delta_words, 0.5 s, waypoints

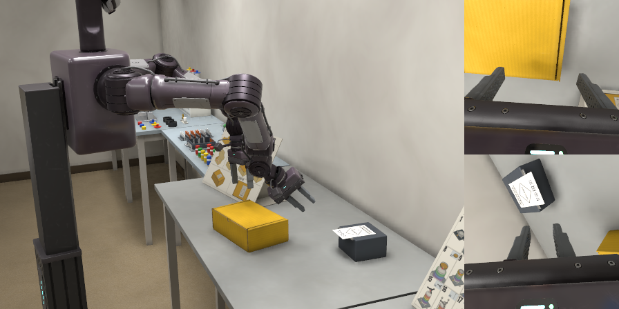R 209 636 1684, 68 71 19, -73 67 13, 33. L 13 648 1949, 5 99 -11, -45 12 88, 108. Base. Camera 813, -1 27 96, 100 4 0

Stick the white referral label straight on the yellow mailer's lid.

R right 62 down 36 near 30 tipnear 10 ccw 11 tipright 18 L right 1 down 1 away 1 tipaway 0 B500500500
